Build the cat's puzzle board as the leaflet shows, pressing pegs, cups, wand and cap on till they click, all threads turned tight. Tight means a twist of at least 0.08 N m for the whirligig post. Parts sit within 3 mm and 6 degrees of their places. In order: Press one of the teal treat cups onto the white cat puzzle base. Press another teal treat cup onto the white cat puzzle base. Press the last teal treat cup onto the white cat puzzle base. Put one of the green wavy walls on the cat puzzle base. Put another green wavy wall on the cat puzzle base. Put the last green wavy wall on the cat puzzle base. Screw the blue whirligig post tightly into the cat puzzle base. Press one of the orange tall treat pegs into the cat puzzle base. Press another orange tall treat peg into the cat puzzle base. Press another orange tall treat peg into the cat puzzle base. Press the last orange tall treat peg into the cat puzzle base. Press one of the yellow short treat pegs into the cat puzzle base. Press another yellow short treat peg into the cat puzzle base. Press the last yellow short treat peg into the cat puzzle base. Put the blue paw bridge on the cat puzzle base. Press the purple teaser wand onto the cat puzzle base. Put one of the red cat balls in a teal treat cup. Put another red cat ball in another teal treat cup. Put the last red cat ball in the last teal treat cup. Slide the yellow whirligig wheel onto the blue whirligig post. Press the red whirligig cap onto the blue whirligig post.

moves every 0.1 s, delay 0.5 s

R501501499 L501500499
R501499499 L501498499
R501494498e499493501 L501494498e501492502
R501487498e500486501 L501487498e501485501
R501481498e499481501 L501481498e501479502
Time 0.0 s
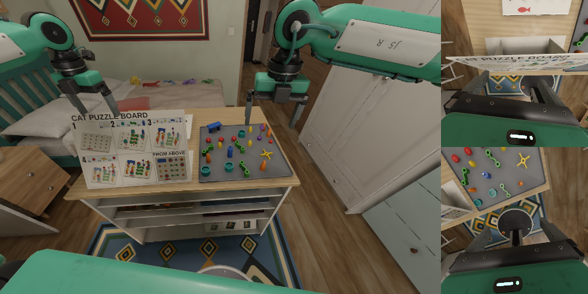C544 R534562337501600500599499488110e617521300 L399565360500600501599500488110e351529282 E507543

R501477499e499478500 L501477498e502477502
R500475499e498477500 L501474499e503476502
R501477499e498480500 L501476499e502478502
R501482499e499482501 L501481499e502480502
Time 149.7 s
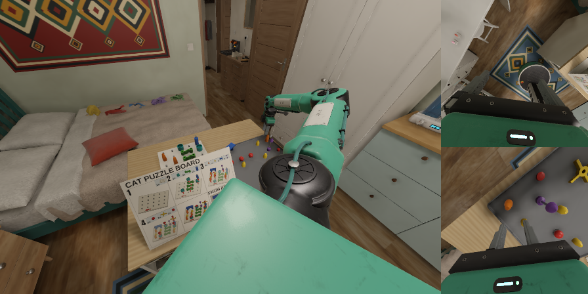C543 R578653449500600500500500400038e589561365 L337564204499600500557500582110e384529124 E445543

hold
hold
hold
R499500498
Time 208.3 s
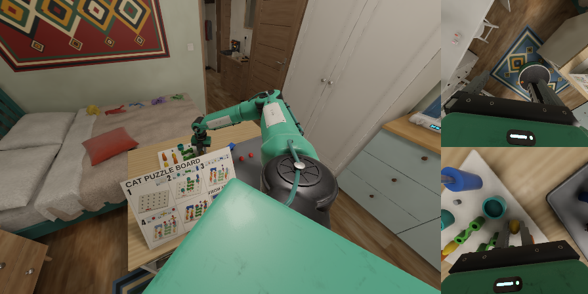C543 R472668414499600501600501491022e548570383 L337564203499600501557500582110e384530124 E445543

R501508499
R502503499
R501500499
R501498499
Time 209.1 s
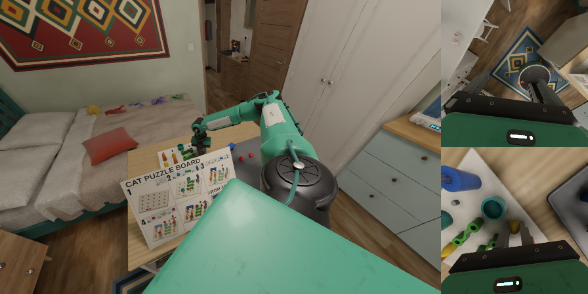C543 R472669414500600500600500491022e548570382 L337564203499600500557500582110e384529124 E445543

R501498499500501500512
hold
hold
hold
R501498500
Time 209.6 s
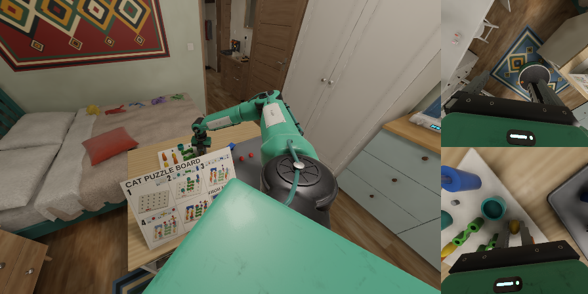C543 R472669413500600500600500492022e548570382 L338564203499600500557500582110e384530123 E445543

R501491500
R503480500
R507469500500501500500
R520466503500507500515
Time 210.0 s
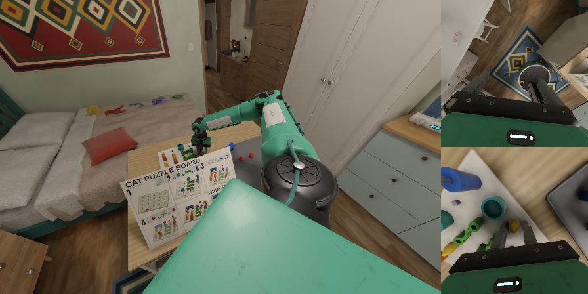C543 R472668414500600500600500491034e548570382 L338564203499600501557500582110e384530124 E445543

R538471507500516500500
R552480510500522500500
R558488512499525500500
R558497512499525500500
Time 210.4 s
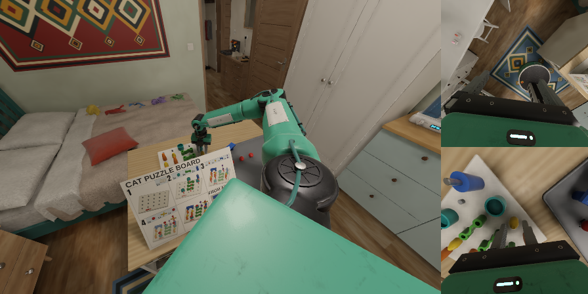C543 R474660414500600500599500490034e553567382 L338564203499600500557500582110e384530124 E445543

R556504511500523499500
R546511508500517499500
R532516506500509500500
R518516503500503500500
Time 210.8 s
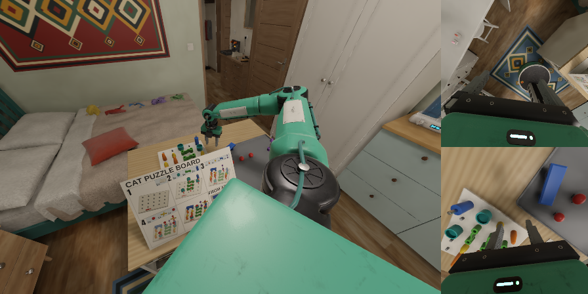C543 R494650418499600500592501460049e571564376 L337564203499600501557500582110e384530124 E445543

R507511501
R502506499
hold
R500500499
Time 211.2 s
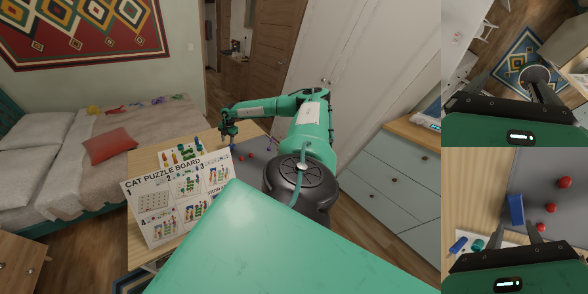C543 R513654422500600500579500438049e582563370 L337564203499600500557500582110e384530124 E445543

hold
hold
R500506501
R499513503
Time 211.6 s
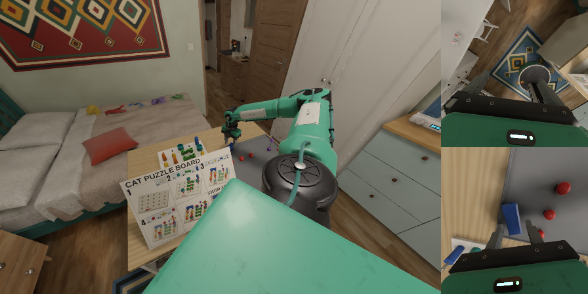C543 R516657422500600500578500438049e582563370 L337564203499600500557500582110e384529124 E445543

R499517502
R500518501
R501514499
R501507499
R501503499
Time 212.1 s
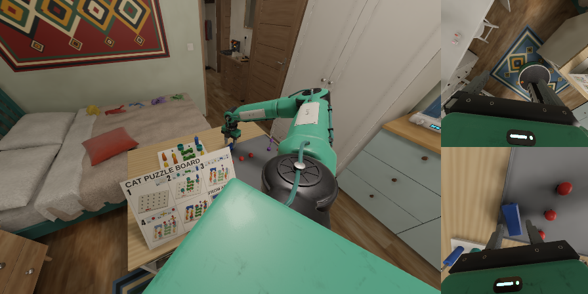C543 R515660423500600500578500438049e580564371 L337564203499600500557500582110e384530124 E445543

hold
hold
R500500499500500500460
R500500499500500500460
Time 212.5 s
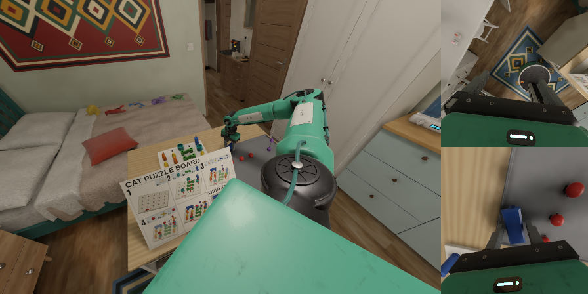C543 R515665424500600500578500438049e578565372 L337564203499600500557500582110e384530124 E445543

R500500499500500500460
R501500499500500500490
R501500499500500500490
R500500499500500500490
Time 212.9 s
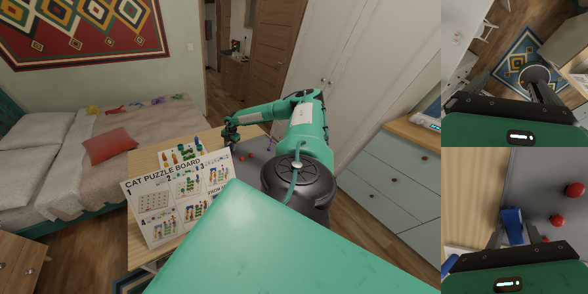C543 R515666424500600500578500438042e578565373 L337564203499600500557500582110e384530124 E445543

R500500499
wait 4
R501493499
R498485499
R487477498500501500500
R474472498500503500500e491496506
R458474497500506500500e478495512
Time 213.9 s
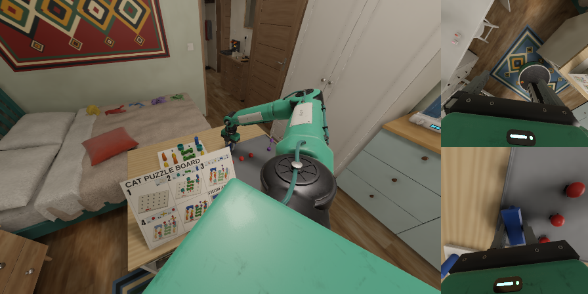C543 R515665424500600500578500438035e578565373 L337564203499600500557500582110e384530124 E445543

R446480497500508500500
R442486496500509500500
R441490495500509500500
R440492496500510501500
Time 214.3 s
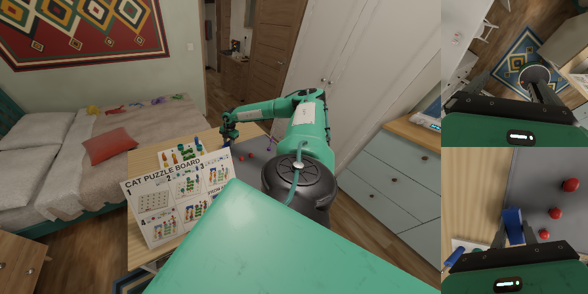C543 R509656423500600500577500436035e577564373 L337564203499600500557500582110e383530124 E445543

R441494496500510501500
R441495496501509500500
R440497495501509500500e443501507
R440499496500509500500e441501503
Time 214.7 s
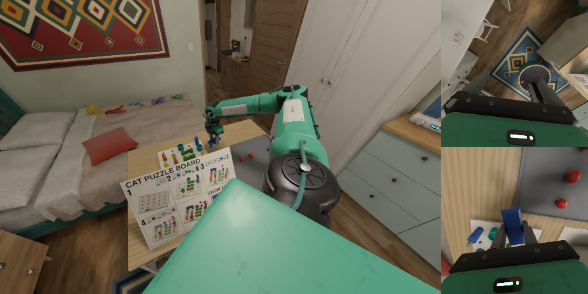C543 R484649422500600500568500427035e561564380 L337565203499600500557500582110e384530124 E445543

R440499496500509501500e439503500
R440501496500509501500
R442504496501508501500
R446509496501505500500
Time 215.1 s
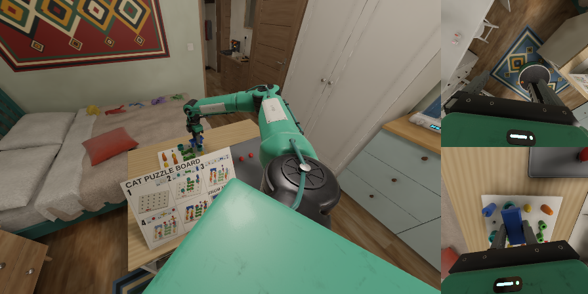C543 R457647421500600500556500417035e538564384 L337564203499600500557500582110e384530124 E445543

R454514497501503500500
R471518498
R488520499
R499515500500500501500
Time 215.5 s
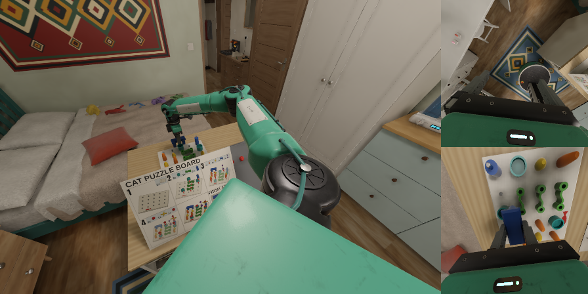C543 R430647420500600500544500410035e512567382 L338564203499600500557500582110e384530124 E445543

R502509500
R502504501
hold
hold
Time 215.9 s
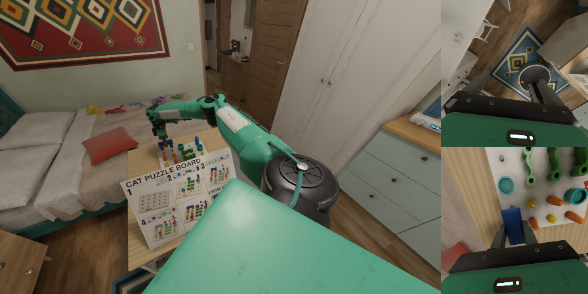C543 R416654419500600500542500409035e495573376 L338564203499600500557500582110e385530124 E445543

hold
hold
hold
R502500499
